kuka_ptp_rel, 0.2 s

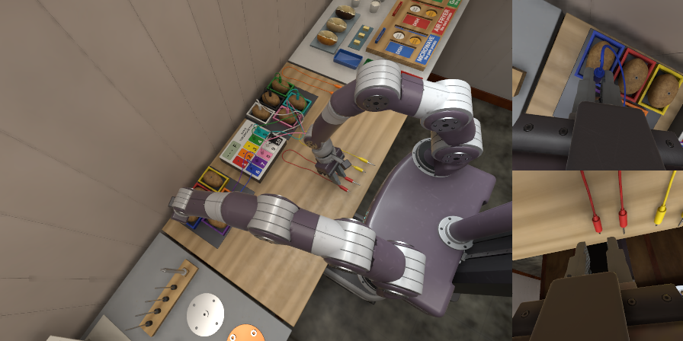R joints -21 34 28 102 17 47 10, 280 -53 75, -51 3 -86, -7 -100 0, 25. L joints 15 53 11 60 0 30 1, 670 350 154, 43 12 -89, 27 -96 0, 12. Torso joints 775. Base. Camera 247 344 1017, 30 -26 -92, -83 -54 -12

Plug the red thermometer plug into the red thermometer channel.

R: PTP_REL {A1 -0.08, A2 1.51, A3 0.43, A4 -0.74, A5 0.58, A6 0.15, A7 -0.84}
L: PTP_REL {A1 -0.04, A2 -0.31, A3 0.62, A4 0.53, A5 0.30, A6 -2.25, A7 -0.41}
L: GRIP(0.4)
